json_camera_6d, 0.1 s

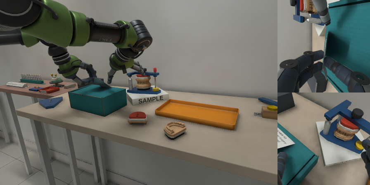R -56 -70 760, 7 39 92, 96 -28 5, 126, tips 0 -75 146, 12 74 147, -12 74 146. L -206 -64 766, 50 30 82, -26 95 -19, 0, tips 0 8 146, 12 -7 147, -12 -6 147. Base. Camera 287, -6 -96 -29
{"right": {"position": [-0.056, -0.070, 0.760], "rotation": [-0.279, -0.875, 0.395, 0.958, -0.283, 0.051], "gripper": 0.126, "thumb": [0.000, -0.075, 0.146], "index": [0.012, 0.074, 0.147], "middle": [-0.012, 0.074, 0.146]}, "left": {"position": [-0.206, -0.064, 0.766], "rotation": [0.829, 0.114, -0.547, -0.256, 0.948, -0.190], "gripper": 0.000, "thumb": [0.000, 0.008, 0.146], "index": [0.012, -0.007, 0.147], "middle": [-0.012, -0.006, 0.147]}, "base": [0.000, 0.000, 0.000]}

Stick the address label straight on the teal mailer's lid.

{"right": {"position": [-0.058, -0.070, 0.761], "rotation": [-0.280, -0.875, 0.395, 0.958, -0.283, 0.051], "gripper": 0.126, "thumb": [0.000, -0.075, 0.145], "index": [0.012, 0.073, 0.147], "middle": [-0.012, 0.074, 0.146]}, "left": {"position": [-0.211, -0.042, 0.763], "rotation": [0.824, 0.108, -0.556, -0.294, 0.921, -0.256], "gripper": 0.000, "thumb": [0.000, 0.004, 0.144], "index": [0.012, -0.005, 0.146], "middle": [-0.012, -0.003, 0.146]}, "base": [0.000, 0.000, 0.000]}
